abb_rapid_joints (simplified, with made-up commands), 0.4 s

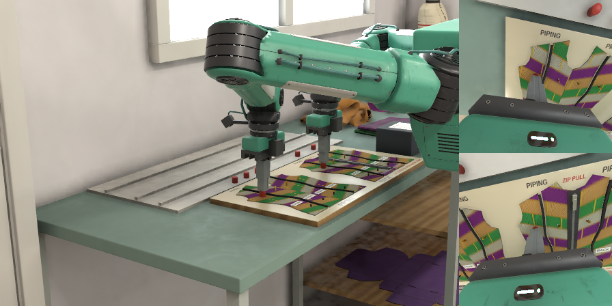R joints 91 30 -99 121 -94 82 -83, 434 -63 44, 1 1 -100, -9 -100 -1, 0. L joints 111 48 -124 125 90 -68 68, 459 219 44, 2 1 -100, -9 -100 -1, 0. Torso joints 501. Base. Camera -311 1580 532, 52 -82 -25, -85 -53 -2
T_ROB_R: MoveAbsJ [90.7,29.8,-99.2,121.2,-94.3,81.7,-83.3], v10, fine, tool0;
T_ROB_R: g_MoveTo 0.0;
T_ROB_L: MoveAbsJ [110.7,48.3,-123.5,124.9,90.2,-68.2,67.7], v10, fine, tool0;
T_ROB_L: g_MoveTo 0.0;
Set_torso [501.3];
Set_base [0.0,0.0,0.0];

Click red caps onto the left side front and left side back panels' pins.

T_ROB_R: MoveAbsJ [92.2,31.0,-98.3,121.1,-92.1,82.9,-85.0], v50, fine, tool0;
T_ROB_R: g_MoveTo 22.4;
T_ROB_L: MoveAbsJ [112.3,47.2,-122.6,124.0,93.2,-68.7,66.9], v50, fine, tool0;
T_ROB_L: g_MoveTo 22.5;
Set_torso [500.4];
Set_base [0.3,-0.1,0.0];
